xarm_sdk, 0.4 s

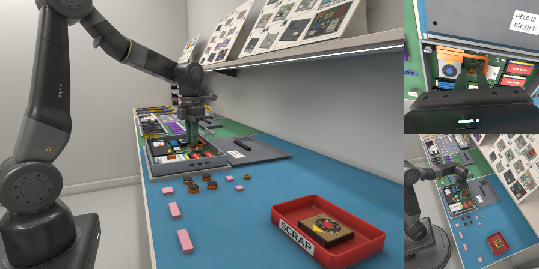R 497 150 48, 0 0 -100, 27 -96 0, 23. Base. Camera 322 -582 256, 27 93 -24, 96 -29 -3
arm.set_servo_cartesian([496.8, 150.0, 47.7, 179.9, 0.1, 15.6])
arm.set_gripper_position(175)
base.move(0.0, 0.0, 0.0)

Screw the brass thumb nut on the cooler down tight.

arm.set_servo_cartesian([496.6, 149.7, 47.9, 179.8, -0.3, 5.4])
arm.set_gripper_position(90)
base.move(-0.1, 0.0, 0.0)
